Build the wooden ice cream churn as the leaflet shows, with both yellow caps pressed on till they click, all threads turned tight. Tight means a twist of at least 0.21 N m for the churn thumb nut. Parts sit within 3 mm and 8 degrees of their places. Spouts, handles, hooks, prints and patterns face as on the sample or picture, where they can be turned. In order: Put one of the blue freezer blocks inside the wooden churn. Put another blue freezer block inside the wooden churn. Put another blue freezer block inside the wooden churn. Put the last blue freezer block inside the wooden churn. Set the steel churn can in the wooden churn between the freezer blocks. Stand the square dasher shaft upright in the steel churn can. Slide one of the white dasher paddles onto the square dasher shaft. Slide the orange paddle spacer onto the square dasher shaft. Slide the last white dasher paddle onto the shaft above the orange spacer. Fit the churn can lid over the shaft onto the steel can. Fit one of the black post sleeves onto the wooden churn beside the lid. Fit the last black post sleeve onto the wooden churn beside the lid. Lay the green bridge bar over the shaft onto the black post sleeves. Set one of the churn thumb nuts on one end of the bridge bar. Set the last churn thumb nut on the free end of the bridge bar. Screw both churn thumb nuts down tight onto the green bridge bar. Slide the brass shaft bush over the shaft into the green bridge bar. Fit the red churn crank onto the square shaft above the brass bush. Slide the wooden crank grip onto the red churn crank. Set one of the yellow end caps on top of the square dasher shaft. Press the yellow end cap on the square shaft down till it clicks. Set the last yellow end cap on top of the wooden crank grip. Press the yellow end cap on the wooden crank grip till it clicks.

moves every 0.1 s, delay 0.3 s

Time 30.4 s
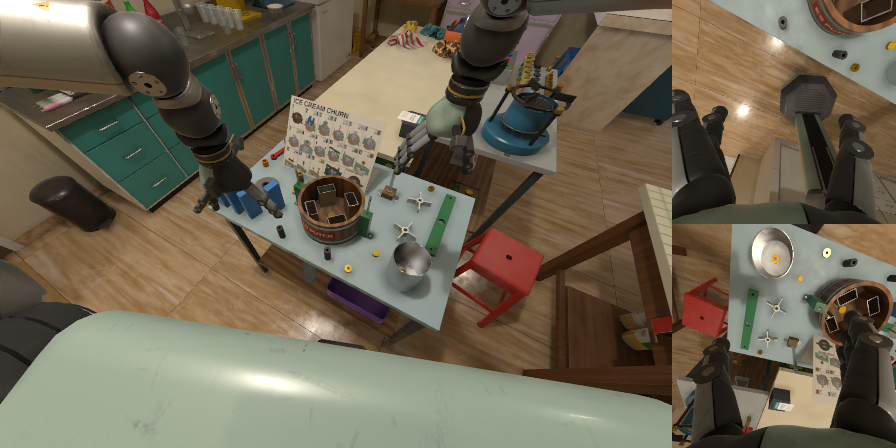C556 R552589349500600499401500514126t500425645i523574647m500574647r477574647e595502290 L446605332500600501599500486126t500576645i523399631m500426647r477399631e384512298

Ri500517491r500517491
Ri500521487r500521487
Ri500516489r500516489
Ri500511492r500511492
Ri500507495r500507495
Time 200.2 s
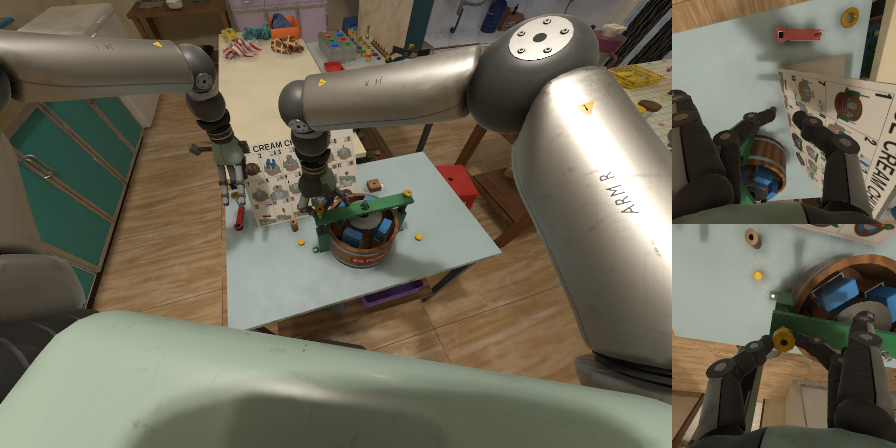C556 R487629349502600500585499553019t500480644i523584643m500518645r477578645e546531314 L427627377501600500497500600020t500519645i523399631m500482646r477399631e394529316

R501505499
R501504499
R502502499
hold
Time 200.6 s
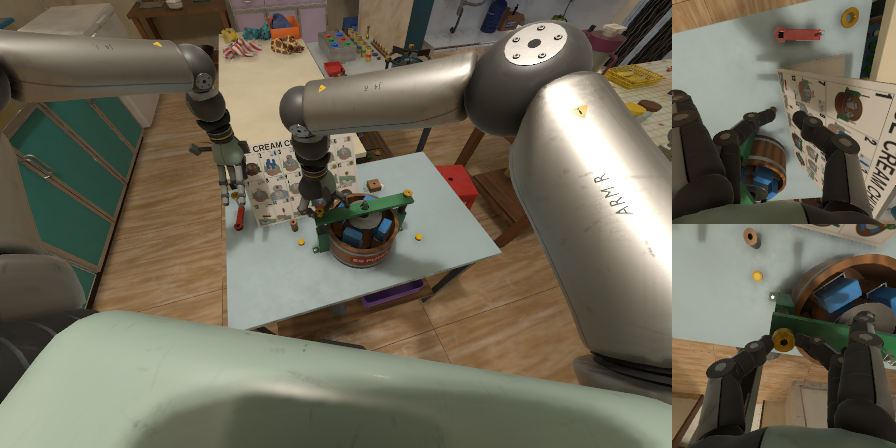C556 R487631349502600501585498553019t500480644i523584643m500518645r477578645e546532314 L427627378501600500497500600020t500519645i523399631m500482646r477399631e394529316

hold
R501500499
Rt500516494i500504498m500476489 Lt500503500m500498500
Rt500505498i500501499m500491497 Lt500506500m500494500
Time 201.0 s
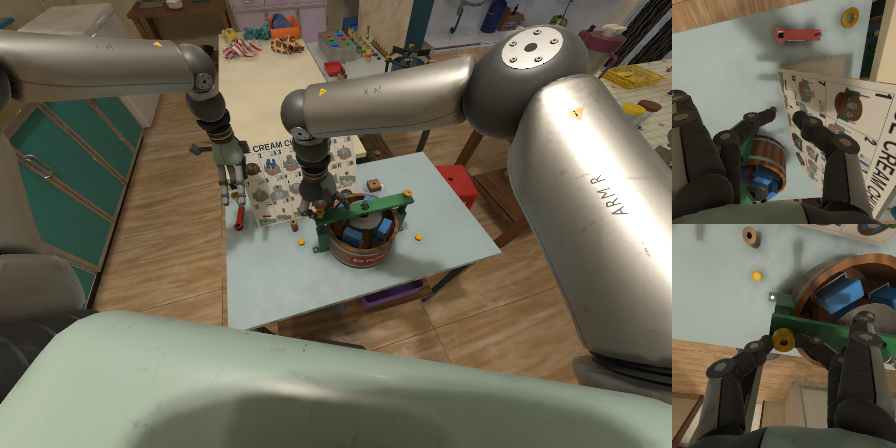C556 R487632349502600501585498553019t500480644i523584643m500518645r477578645e546533314 L427627378501600500497500600020t500519645i523399631m500482646r477399631e394529316

R501500499t500499500i500499500m500500501 Lt500509500m500491500
Ri500499501m500501500 Lt500511500m500489500
R501499499 Lt500511500m500490500
R501498499t500500499m500501499 L505499497500498500500
Rt500497500i500502499m500504500r500504498 L510499494500496500500
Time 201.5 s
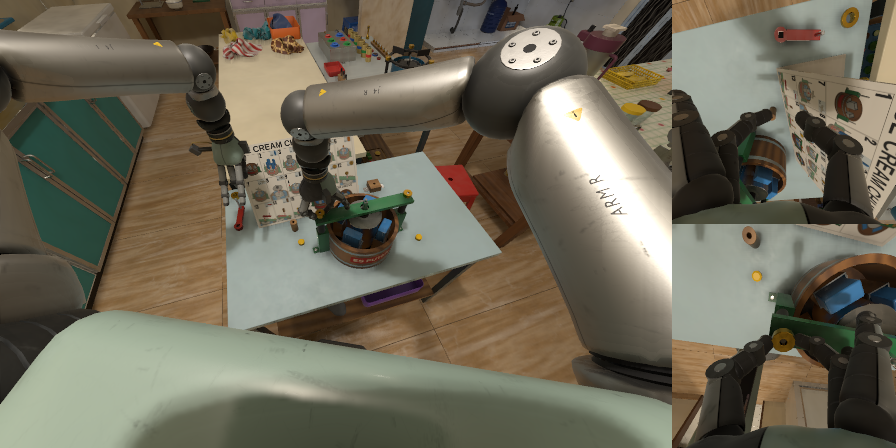C556 R487633349502600501585498553022t500479644i523584643m500518646r477578645e546533314 L427627378501600500497500600029t500524645i523399631m500477646r477399631e394529316

R501497499t500493500i500508495m500508500r500511494 L513498493500492501500
R501495498t500487501i500512491m500511501r500514492 L514498492500488501500
R501491498t500490501i500508494m500510501r500513492 L516499491500485500500
R503485499i500511491r500513491 L516499491500483500500
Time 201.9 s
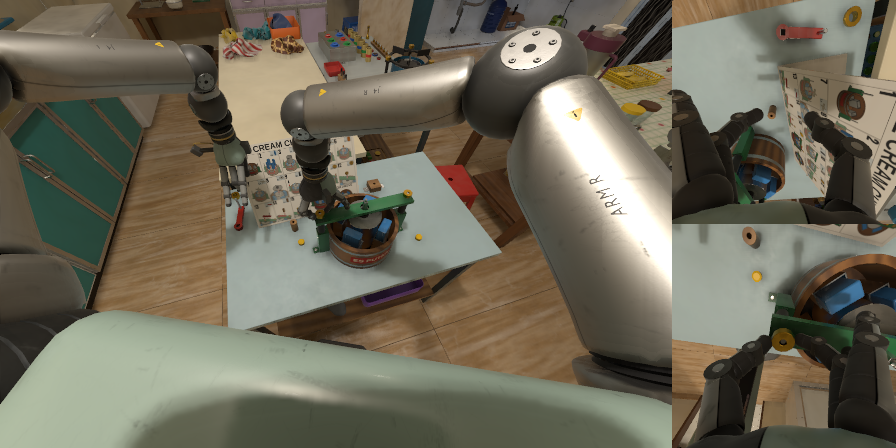C556 R487633349502600501585498553026t500477644i523585643m500520646r477579645e546533314 L429627377501600500494500600048t500534645i523399631m500468646r477399631e394529316

R509477501500499500500i500511491r500510492 L516498491500483500500
R518473504500497501500i500509492r500507494 L515498492500482500500
R532477508500496501500i500507494 L515499492500482500500
R545485512499495500500i500504496r500504496 L515499493500482500500
